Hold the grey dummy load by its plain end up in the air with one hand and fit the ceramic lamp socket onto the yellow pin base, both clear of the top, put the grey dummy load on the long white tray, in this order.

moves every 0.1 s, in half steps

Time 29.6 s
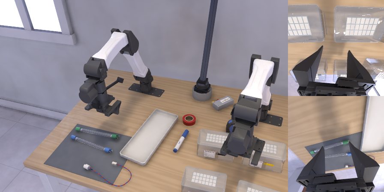C536 R449709508502600502588500453075 L580712438501600502588500453075

R500500500500500500467 L500500500500500500495
R497500492498494502500 L498496516496496501500
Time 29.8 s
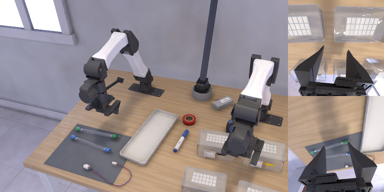C536 R449709508502600502588500453057 L580712438501600502588500453070

R491500479497482506500 L496488545490488499500
R483500464493470511500 L496480573484480498500
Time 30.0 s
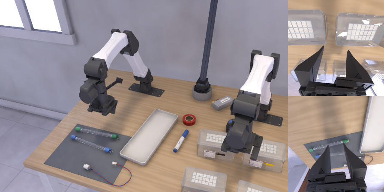C536 R448709506499600501592501460042 L580710444501600498591498458070

R479502448492460515500 L494472592478474499500
R476504441492454517500 L493472602476474499500
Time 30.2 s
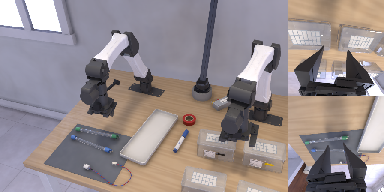C536 R446709500494600497596505473042 L578707453502600490594495466070

R475504437492452517500 L494474608476474499500
R475504437492452517500 L496484605480484505500
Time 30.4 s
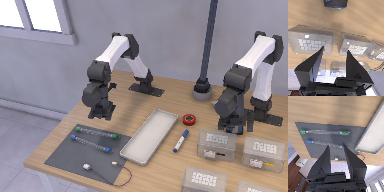C536 R443710494489599493599510489042 L577704465503599483596493475070

R475504435494452519500 L500494603481496511500
R473506431497450521500 L502504605484510514500
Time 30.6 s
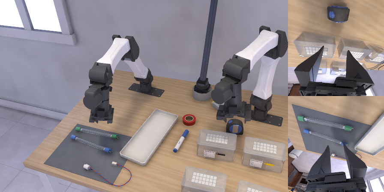C536 R442710490485598490599515502042 L577704472500598479597495475070

R472510427499450520500 L502510607486518518500
R472512427499452520500 L502516609489522520500
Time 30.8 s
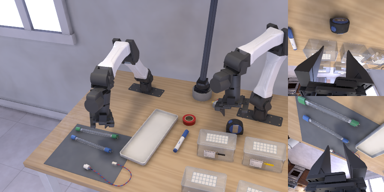C536 R438711481479597485595523522042 L577705486491596474595501468070

R474514427501452522500 L503516613489524520500
R474520427503452524500 L503518613487526520500
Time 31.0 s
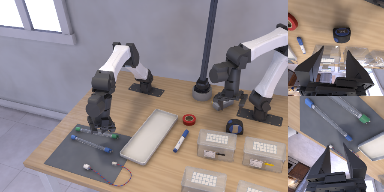C536 R436712474475595482588530537042 L577706498483594472592505461070

R472528423503452524500 L501516613487526522500
R472534425505454522500 L509522610488530518500
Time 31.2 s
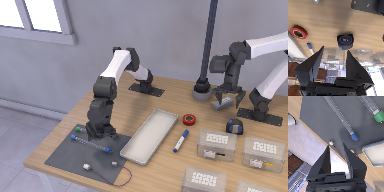C536 R434714468471594479580535548042 L577707507475592470588509454070

R473538431507456521500 L518528605488536514500
R475538437507460521500 L533538596487542508500
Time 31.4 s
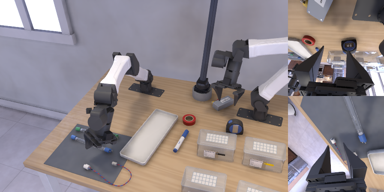C536 R430719460467591476567540563042 L579711520466589470580511441070

R478536444507466519500 L546544591486546502500
R481530452506472517500 L551546580486548498500
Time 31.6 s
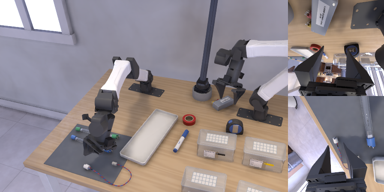C536 R428722455464590474557543571042 L583715530461588473569509429070

R485524462506478513500 L547544568483546496500
R489516475503486508500 L539540553483538496500
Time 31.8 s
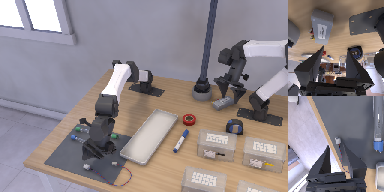C536 R427723452463589474551543574042 L587718536459587475562506421070

R494510487 L534532542485532496500
R503504494500496502500 L524520527492520497500
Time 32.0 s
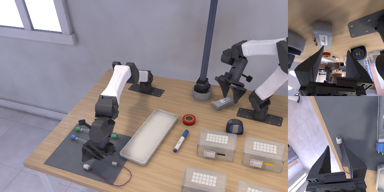C536 R427724451463589473549543576042 L589721540456586475552502414070

L518514514497508496500
hold
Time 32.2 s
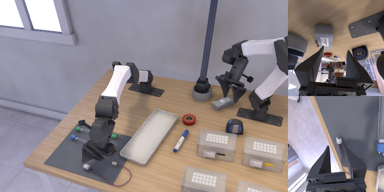C536 R427724451462589473548544576042 L590722542454585475548501412070

L510510503
R500502498500500500491
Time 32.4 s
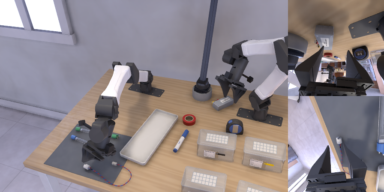C536 R427724451462589473548544576042 L590722542454585475548501412070

R502508498 L510508513505498495500
R507516495500502500500 L510510531512498496500
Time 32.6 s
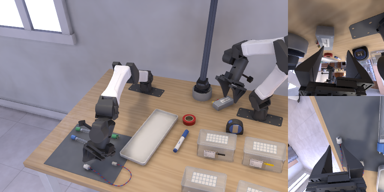C536 R427725450462589473548544576033 L590722543454586477549502413070

R504528497502502498500 L510514543516496498500
R500532498502502498500 L506516548518496500500
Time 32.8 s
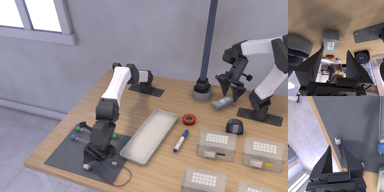C536 R427727450463589474549543576033 L591723548454587481549507413070

R501530496500502498500 L503526538514496500500
R501528496 L497536521510498501500
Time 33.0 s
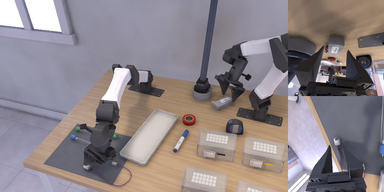C536 R427729450463589473550543575033 L591726551454587485550511414070

R497526496 L495540505506498499500
R499524496 L496534501504500499500
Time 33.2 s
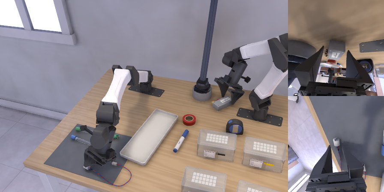C536 R426731450463589473550544575033 L590729551454588486551513415070

R500520498 L496522501
L498512498
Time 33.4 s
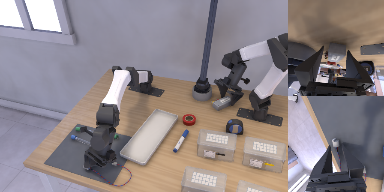C536 R426732449463589474550543575033 L589731551453588487551514415070

hold
hold
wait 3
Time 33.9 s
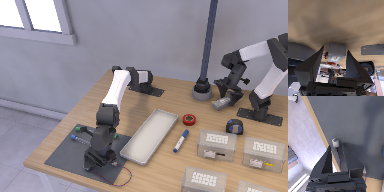C536 R426732449463589473550543575033 L589732551453587487551514415070

R496514499502500498494 L499500496499498496492
R494520499503500496489 L497498492499496494460
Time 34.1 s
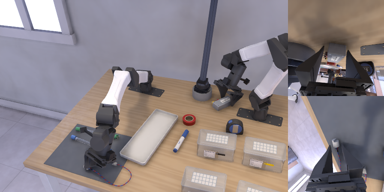C536 R426733449463589474551543575022 L589732551455588486552513415057

R500528502505500493500 L495496495499496496460
R507530507507500493500 L498498498502498498460
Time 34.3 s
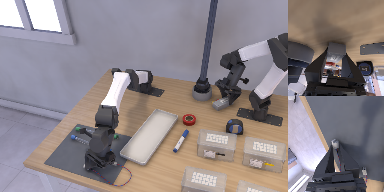C536 R426734449464590475551541575022 L589731550456589486553513416044

R507530509 L500498500500500500490
R503530510505500493500 L500498500500500500490
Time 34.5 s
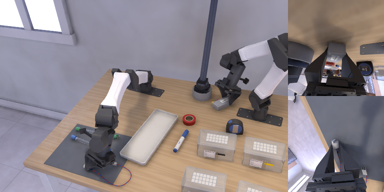C536 R426734449464590475551542575022 L589731550456589486553513416044

R505530509507500493497 L498498500500500500490
hold
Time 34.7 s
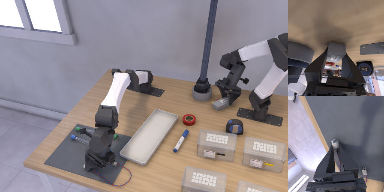C536 R426734449465590475551541576019 L589731550456589486553513416044

R505528509505500493481 L500498500
R505528509
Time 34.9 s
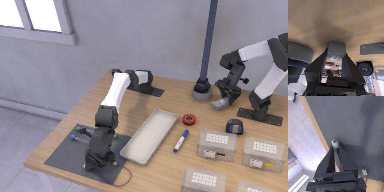C536 R426734449465590475551541575018 L589731550456589486553513416044

hold
hold
R507500509503500494500 L500480500
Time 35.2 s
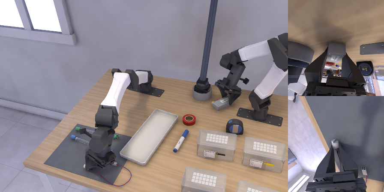C536 R426734449465590475551541575017 L589731550456589486553513416044

R510466511501504492500 L498460500
R510424515488512489500 L493436495504496503500
